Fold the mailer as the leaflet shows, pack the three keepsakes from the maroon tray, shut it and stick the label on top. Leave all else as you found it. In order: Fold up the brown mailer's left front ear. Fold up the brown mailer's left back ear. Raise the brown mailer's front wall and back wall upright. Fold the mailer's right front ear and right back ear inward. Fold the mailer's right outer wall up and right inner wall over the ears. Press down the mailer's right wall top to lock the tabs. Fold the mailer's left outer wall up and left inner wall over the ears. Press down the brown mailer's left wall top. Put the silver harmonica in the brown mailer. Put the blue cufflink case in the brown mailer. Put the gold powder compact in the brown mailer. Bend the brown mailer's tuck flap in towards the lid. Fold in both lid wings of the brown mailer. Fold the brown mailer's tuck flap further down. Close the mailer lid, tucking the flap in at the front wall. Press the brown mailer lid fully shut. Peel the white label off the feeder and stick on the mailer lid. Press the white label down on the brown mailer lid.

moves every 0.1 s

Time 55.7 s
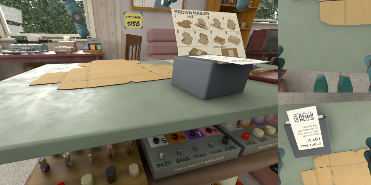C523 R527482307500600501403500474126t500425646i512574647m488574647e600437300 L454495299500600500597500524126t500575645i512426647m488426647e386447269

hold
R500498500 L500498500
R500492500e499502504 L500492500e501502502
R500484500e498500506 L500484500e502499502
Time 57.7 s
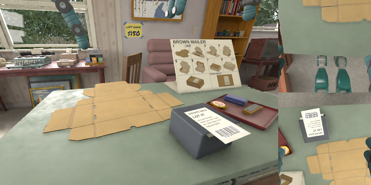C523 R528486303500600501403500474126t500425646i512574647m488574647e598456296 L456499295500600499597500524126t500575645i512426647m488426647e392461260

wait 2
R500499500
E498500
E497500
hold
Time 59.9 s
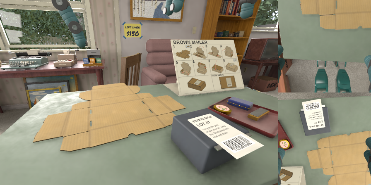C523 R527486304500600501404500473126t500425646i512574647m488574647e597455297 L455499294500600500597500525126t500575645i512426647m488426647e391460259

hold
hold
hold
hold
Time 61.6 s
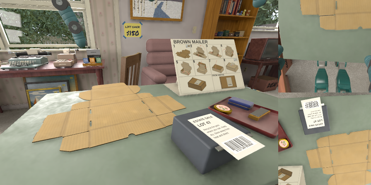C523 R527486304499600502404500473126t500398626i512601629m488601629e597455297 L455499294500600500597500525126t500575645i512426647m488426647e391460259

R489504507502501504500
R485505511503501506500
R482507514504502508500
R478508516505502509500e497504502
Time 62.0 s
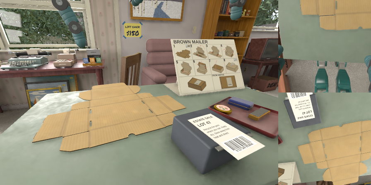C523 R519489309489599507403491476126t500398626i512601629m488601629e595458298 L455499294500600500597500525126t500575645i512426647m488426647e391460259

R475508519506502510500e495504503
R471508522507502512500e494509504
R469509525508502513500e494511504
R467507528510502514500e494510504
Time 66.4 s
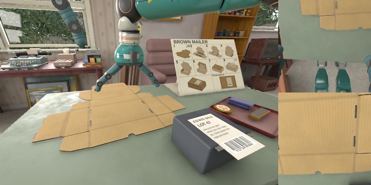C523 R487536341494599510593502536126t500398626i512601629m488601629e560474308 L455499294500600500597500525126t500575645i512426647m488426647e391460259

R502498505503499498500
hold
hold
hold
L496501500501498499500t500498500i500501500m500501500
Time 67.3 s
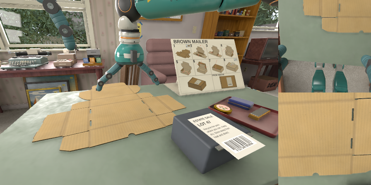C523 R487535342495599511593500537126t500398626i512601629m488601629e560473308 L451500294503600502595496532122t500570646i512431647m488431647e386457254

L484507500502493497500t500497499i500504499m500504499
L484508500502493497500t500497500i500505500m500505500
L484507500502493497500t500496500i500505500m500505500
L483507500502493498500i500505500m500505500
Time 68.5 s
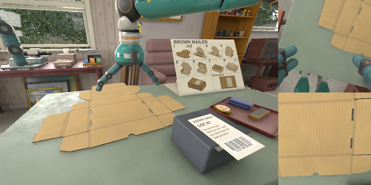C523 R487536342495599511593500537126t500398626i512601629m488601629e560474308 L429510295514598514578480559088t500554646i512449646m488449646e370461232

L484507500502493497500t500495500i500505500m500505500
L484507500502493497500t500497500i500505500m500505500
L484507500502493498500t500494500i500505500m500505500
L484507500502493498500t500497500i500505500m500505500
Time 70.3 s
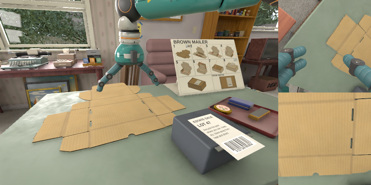C523 R487536342495599512593500537126t500401628i512599631m488599631e560474308 L410519295520594528554466577060t500539646i512462647m488462647e363461212

R500505500i500499500m500499500
R499505500t500508505i500494504m500494504
R500506500t500504503i500497501m500497501
R500507501t500504504i500495503m500495503
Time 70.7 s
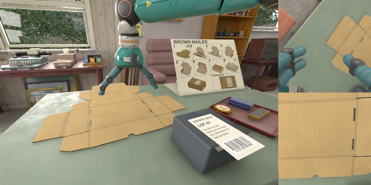C523 R487538342495599511593500537126t500407633i512594634m488594634e560475308 L410519295520594528554466577060t500539646i512462647m488462647e363461212

R500507501t500502502i500496502m500496502
R500507500t500504503i500495503m500495503
R500507500t500505504i500496503m500496503
R500507501i500495504m500495504
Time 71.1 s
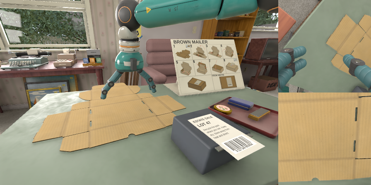C523 R487541343495599511593500537126t500410636i512589637m488589637e559477308 L410518295520594528554466577060t500539646i512462647m488462647e363461212

R500507501t500504503i500495503m500495503
R499507500t500505504i500494504m500494504
R499507500t500505503i500495503m500495503
R499507500t500506504i500496503m500496503
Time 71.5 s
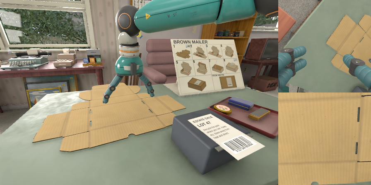C523 R487545343495599512593500537126t500416640i512583641m488583641e559478308 L410518295520594528554466577060t500539646i512462647m488462647e363461212

R500507500t500506503i500496503m500496503
R500507500i500496503m500496503
R500507500t500503502i500495503m500495503
R500507501i500494503m500494503
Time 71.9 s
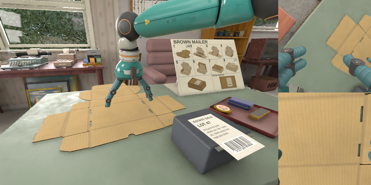C523 R487548343495599511593500537126t500421643i512579644m488579644e558480308 L410518295520594528554466577060t500539646i512462647m488462647e363461212

R500507501t500503501i500494502m500494502
R499507500t500504502i500495502m500495502
R499507500i500496501m500496501
R500507500t500503501i500497501m500497501
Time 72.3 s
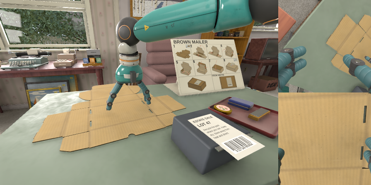C523 R486551343495599512593500537126t500425645i512572647m488572647e557481307 L410518295520594528554466577060t500539646i512462647m488462647e363461212

R500508500t500504500
R500509500t500506502i500495501m500495501
R500510500t500502500i500499500m500499500
R500510500t500506502i500495501m500495501
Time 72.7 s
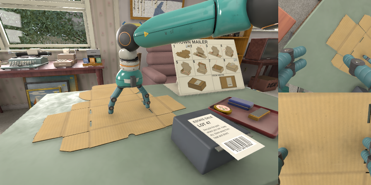C523 R486555343495599511593500537121t500430647i512569647m488569647e557484307 L410519295520594528554466577060t500539646i512462647m488462647e363461212

R500509500t500498499i500501499m500501499
R500507500t500498499i500502499m500502499
R500507500t500497498
Rt500498499
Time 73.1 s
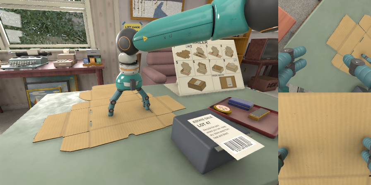C523 R486557343496599512593500537123t500430646i512569647m488569646e556485307 L410519295520594528554466577060t500539646i512462647m488462647e363461213

Rt500498499m500501500
Rm500501500
hold
R502507500
R501508500
R497509496499501500500
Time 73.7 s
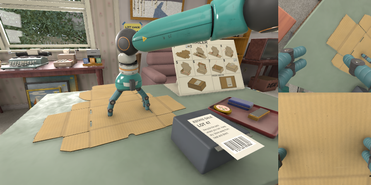C523 R486557343496599512593499537125t500428645i512570647m488570646e556485307 L410519295520594528554466577060t500539646i512462647m488462647e363461213

R491508491499502500500m500501500 L500501501t500496500i500503500m500503500
R487508487499503500500 L501505501t500493499i500505499m500505499
R485507485500503500500t500501501 L503509501t500497500i500503500m500503500
R482507482500504500500m500495502 L504512502t500495500i500504500m500504500
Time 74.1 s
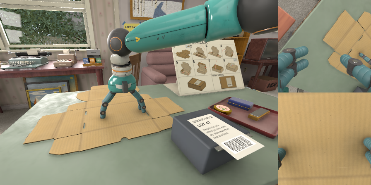C523 R480557338495599511595501532126t500427645i512570646m488575645e553485307 L411521295520594528554466577051t500534645i512466646m488466646e363462213

R481507481500504499500t500502501m500494503 L504513502t500487498i500510499m500510499
R482507483500503499500t500503501m500492503 L504515501t500496500i500505500m500505500
R483507484500503499500m500491503 L505517502t500493498i500506499m500506499e501505505
R485507485500503499500m500490503 L506518502t500501501i500501501m500501501
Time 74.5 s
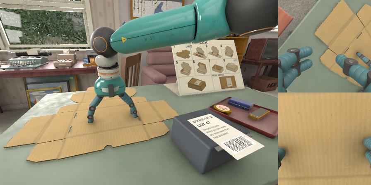C523 R472557332496599512596500527126t500427645i512570646m488575645e547486306 L413528296520594528554466577036t500526644i512473646m488473646e364465215

R489507488500502499500t500504502m500489504 L506517502t500495500i500504500m500504500
R493507492t500505502m500488504 L506518501t500500501i500502501m500502501
R498507496m500488504 L506518501t500495499i500504499m500504499
Rt500506502m500487504 L505516502t500488496i500510497m500510497
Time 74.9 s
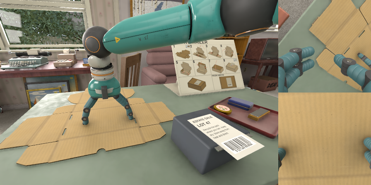C523 R470557329496599512597500526126t500427645i512570646m488574645e544486305 L416536296520594528554466577029t500522644i512477646m488477646e364469217

Rm500486504 L505515502t500498500i500502500m500502500
L503513501t500494498i500506499m500506499
Rt500507502m500485504 L503510501t500507503i500496502m500496502
Rm500485504 L502505501
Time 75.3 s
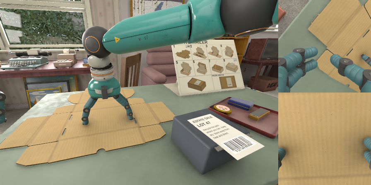C523 R470557329497599512597500526126t500427645i512570646m488573645e544486305 L417541297520594528554466577023t500520644i512480646m488480646e365473219

Rt500508502m500484504 L500502501
hold
Rm500484504 Lt500501500
Rt500509503m500484505
Rm500484505
Rt500509503m500484505
R497508499m500483504
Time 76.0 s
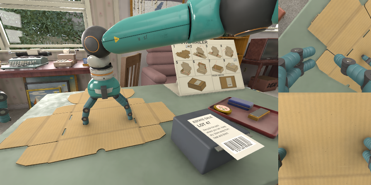C523 R470557329497599512597500526126t500428645i512570646m488571646e543486305 L417541297520594528554466577030t500524646i512477647m488477647e365473219

R494508498m500483504
R493508498t500508502
R493509498t500507502
R492509498500499500500
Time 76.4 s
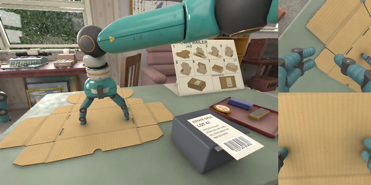C523 R467557329497599512597500526123t500430646i512570646m488570647e541486305 L417541297520594528554466577030t500524646i512477647m488477647e365473219

R492509498t500506502
R495509499
Rt500504501
hold
R500509499t500503501m500486504
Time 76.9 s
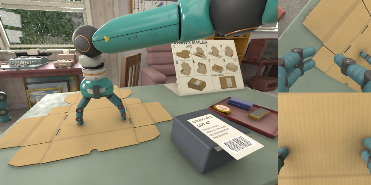C523 R465557329497599512596500527122t500431646i512570646m488569647e538486304 L417541297520594528554466577030t500524646i512477647m488477647e365473219

L500502501t500496500i500504500m500504500
R500510499t500503501 L501508501t500492498i500506499m500506499
R500512499t500502501 L502516501t500497500i500503500m500503500
Rm500487503 L503523500t500496499i500504499m500504499
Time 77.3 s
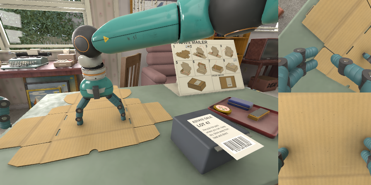C523 R465557329497599512596500526122t500431646i512570646m488569647e538486304 L418546297520594528554466577021t500519645i512481646m488481646e365475220

L503526500t500490497i500508498m500508498
Rt500501500m500488503 L503525501t500498500i500502500m500502500
L502521502t500504501i500498501m500498501
L501516501t500506502
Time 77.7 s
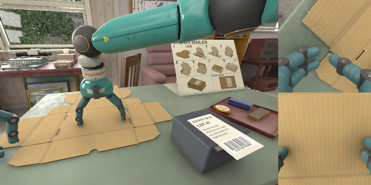C523 R465557329497599512596500526122t500431646i512570646m488569647e538486304 L419556297520594528554466577016t500517645i512484646m488484646e366481221

Rt500500501 L501511501
Rm500489503 L500506501
hold
hold
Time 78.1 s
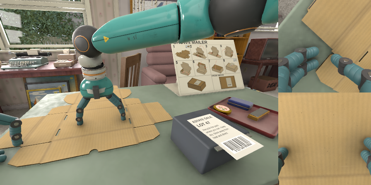C523 R465557329497599512596500527122t500430646i512570646m488568647e538486304 L419558297520594528554465577019t500519645i512483646m488483646e366483222

R500514499t500499499 L506501504500501500500e502500507
R500515499m500490502 L513501507500502500500e505502513
L515501508i500498500m500498500
Rt500498500m500491503 L513500506i500498501m500499501
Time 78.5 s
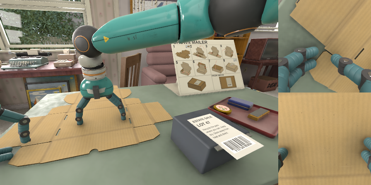C523 R465557329497599512596500527123t500430645i512570646m488569646e538487305 L423557299519594528556466576022t500519645i512482646m488478647e368483225

L511498503504500497500i500499500
R500514498499500500500t500499500 L507496500508500493500m500505500
R501514498 L504493499510500491500i500501500m500508499
Rm500487504 L503489500511500490500m500511498
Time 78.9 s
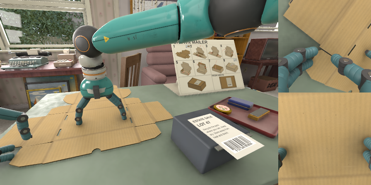C523 R465557329497599512596500527126t500428645i512570646m488572646e538487305 L425554299527589538553454571025t500519645i512482647m488473649e366482221

L504485500512500490500m500513497
L505484501512500491500m500516496
Rm500486504 L509483502510500492500m500518496
Rt500501501 L511482504509500493500m500517496
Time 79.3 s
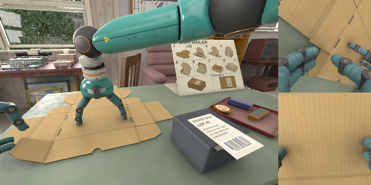C523 R465557329497599512596500527126t500428645i512570646m488572646e538487305 L426548298535580549548439564022t500519645i512482647m488478647e363479212

Rm500485504 L513483505508500493500m500515496
Rt500502501 L511488505505500495500
Rm500485504 L497497502498499501500m500505498
Rt500503501m500485504 L484505500491499506500m500501500
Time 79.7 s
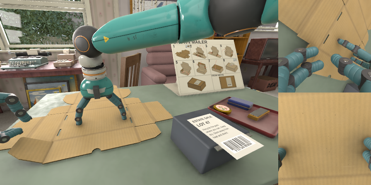C523 R465557329497599512596500527126t500427645i512570646m488571646e538487304 L428543299538577552545436562015t500519645i512482647m488492644e363478211

L480516499486500510500m500493502
Rm500484504 L483523500483500512500m500491503
Rt500504501 L490524501483500512500m500492502
L496521503486500510500e510508528
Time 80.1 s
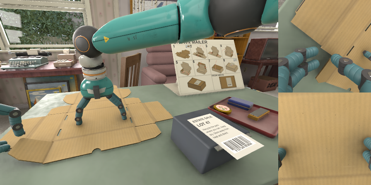C523 R465557329497599512596500527126t500427645i512570646m488572646e538487304 L422553298524592531554461574019t500519645i512482647m488484646e365480219

L499514502492500506500
Rt500505502m500483505
Rm500482505
hold
Rt500505502
Rm500481505
Rt500506502
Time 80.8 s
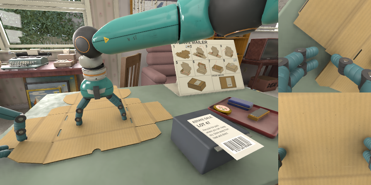C523 R465557329497599512596500527126t500428645i512570646m488572646e538487304 L422555298520594528556466576020t500519645i512482647m488482646e367481224

L499502502
Rm500480505
hold
Rt500507502m500479505
hold
L504501502
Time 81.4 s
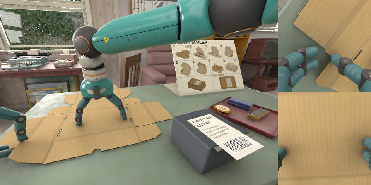C523 R465557329497599512596500527126t500428645i512570646m488572646e538487304 L422555298520594528556466576020t500519645i512482647m488482646e367481224

Rt500507503m500478505 L513501503500499500500
L520497504500498500500
Rt500508503 L522491505500498500500
Rm500477505 L522486507
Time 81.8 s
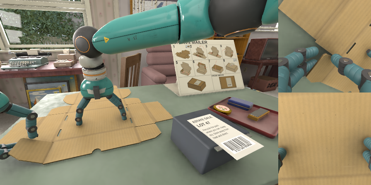C523 R465557329497599512596500527126t500428645i512570646m488572646e538487304 L429553300520594528554466577020t500519645i512482647m488482646e369483228

L522484507
L523485507
Rt500509502 L525489508
Rm500476505 L527494509
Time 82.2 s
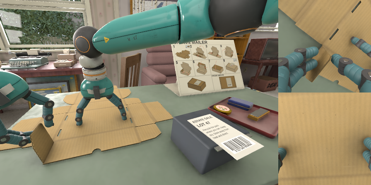C523 R465557329497599512596500527126t500428645i512570646m488572646e538487304 L438548302519594528554466577021t500519645i512482647m488481647e373484236

L526501509
Rm500475506 L526507508e515508520
L525513507m500505499e515510518
Rt500510503 L520517506m500504499
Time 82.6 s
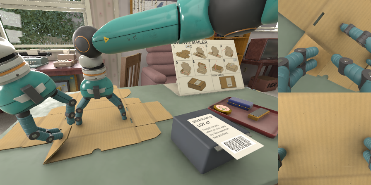C523 R465557329497599512596500527126t500428645i512570646m488572646e538487304 L451549305520594528554466577021t500519645i512482647m488481647e380487245

Rm500474505 L513518505m500503499
L508516503
L505513503
Rm500473505 L501506502t500504500i500496500m500496500
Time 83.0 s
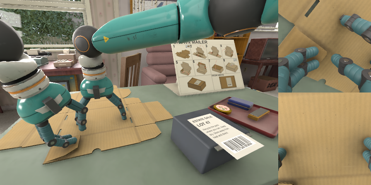C523 R465557329497599512596500527126t500428645i512570646m488571646e538487304 L456555307519594528554466577019t500519645i512482646m488485645e384492247

Rt500511503 L497498500500501500500m500494501
L494492499501504502500t500505500i500493500m500490502
Rt500511504m500473505 L492486499502507504500m500491502
L491485497502511506500i500498500m500493501
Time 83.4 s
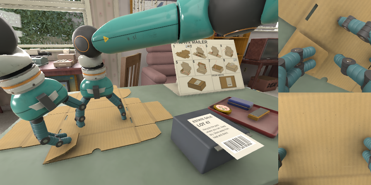C523 R465557329497599512596500527126t500428645i512570646m488571646e538486304 L454552306519594529558466574029t500524645i512477647m488478646e382489247

Rt500512504 L491487495502515509500
Rm500473505 L491491493503518512500t500497500i500502500m500502500
L491495492503520514500t500493498i500505499m500507499
Rm500472505 L491498491503519515500t500487496i500509497m500512497
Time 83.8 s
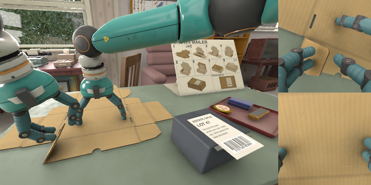C523 R465557329497599512596500527125t500428646i512570646m488571646e538487304 L450547303509595529581476553028t500522645i512478646m488476647e380483247

Rt500512503 L491501489502518516500t500489496i500509497m500511497
L492502489502516516500t500491497i500508498m500509498
L493503491501512513500t500494498i500506499m500507498
L494503494501508509500t500507504i500497503m500497503
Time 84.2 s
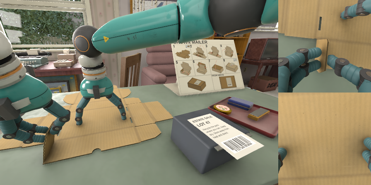C523 R464557329497599512596500527125t500428646i512570646m488571646e538487304 L446547298495595532595495531005t500510641i512488643m488488644e381480249

Rt500512503 L495503496500505506500t500505503i500496502m500497502
Rm500471505 L497503498500503503500t500499500i500501500m500501500
L498502500t500503502i500498501m500498501
Lt500502501i500499501m500500501
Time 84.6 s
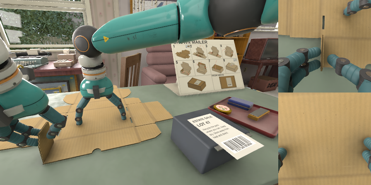C523 R464557329497599512596500527125t500428645i512570646m488571646e538487304 L444548296491594533597500526010t500513644i512486645m488486645e381480249

Rt500513503 L499501501t500494498i500505499m500506498
Lt500483492i500513495m500514494e501497501
Lt500500501i500501500m500501500
Rm500471505 Lt500498500i500503500m500504500
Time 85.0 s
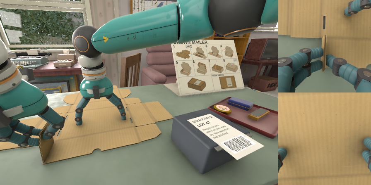C523 R464557329497599512596500527125t500429645i512570646m488570646e538487304 L444548296491594533597500526000t500508642i512491644m488491644e381479249

Lt500508504i500495503m500495503
Lt500498500i500501500m500501500
Lt500489496i500509497m500509497
L499501501t500478488i500517492m500517492
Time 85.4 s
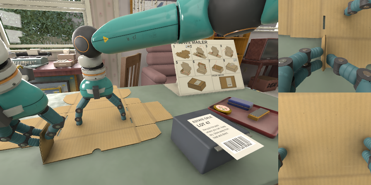C523 R464557329497599512596500527125t500429645i512570646m488570646e538487304 L444548296491594533597500526000t500508643i512491645m488491645e381479249

Lt500475485i500520490m500521490
Lm500520489
Lt500476485i500520490m500521489
Rm500470505
hold
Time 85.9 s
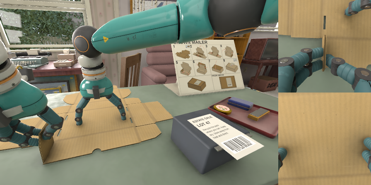C523 R464557329497599512596500527125t500429645i512570646m488570646e538487304 L444548296491594533597500526000t500506643i512492645m488492645e381479249

L499499504498500500500
L497497508494500499500
L496495514490500497500
L494494519487500496500
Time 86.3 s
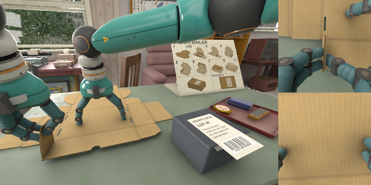C523 R464557329497599512596500527124t500429645i512570646m488570647e538487304 L443547299494597522597500526000t500506643i512492645m488492645e382478250

L493495523485500496500
L493497524485500496500
L494499525485500495500
Rm500473504 L494502525485499495500
